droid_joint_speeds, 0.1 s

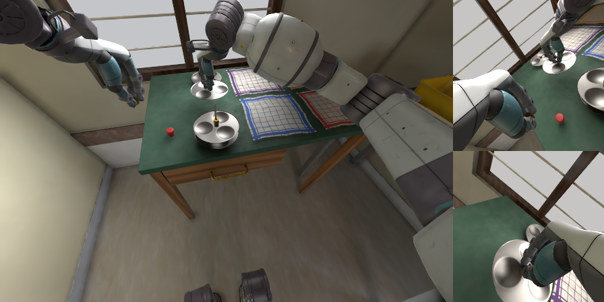R joints 107 37 -63 102 -129 82 -133, 834 -87 885, 0 1 -100, 98 18 0, 2, tips 22 49 152, 33 68 154, 8 75 154. L joints 112 54 -59 128 66 -89 52, 661 146 980, 0 -1 -100, -97 26 0, 6, tips 22 -43 153, 34 -68 154, 9 -71 154. Torso joints 289. Base. Head -14 54. Camera 247 -17 1228, 57 -14 -81, -24 -97 0

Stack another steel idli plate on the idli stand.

[0.18, -0.02, 0.07, 0.01, 0.15, 0.17, -0.02, 1.00, 0.000, 0.011, -0.005, 0.000, 0.000, 0.000, 0.000, 0.000, 0.000, 0.00, 0.00, 0.00, 0.01, 0.00, -0.01, 0.01, 1.00, 0.000, 0.000, 0.000, 0.000, 0.000, 0.000, 0.000, 0.000, 0.000, 0.000, 0.000, 0.000, 0.00, 0.00, 0.00]
